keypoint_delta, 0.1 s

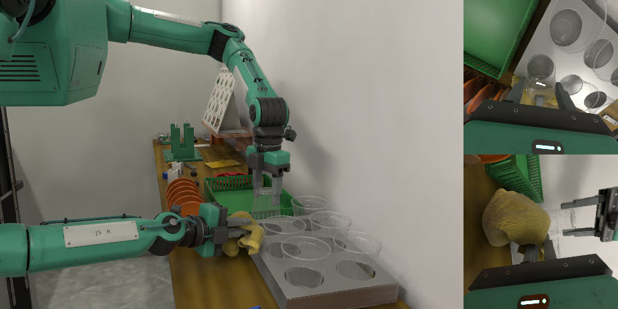R 33 372 816, 82 17 55, 14 -99 10, 12. L 87 315 866, 0 100 0, 57 0 -82, 59. Base. Camera 452, 0 23 97, 100 0 0

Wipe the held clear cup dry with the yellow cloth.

R493497515502496500501505499 L500500501497500503502500495 B500500500
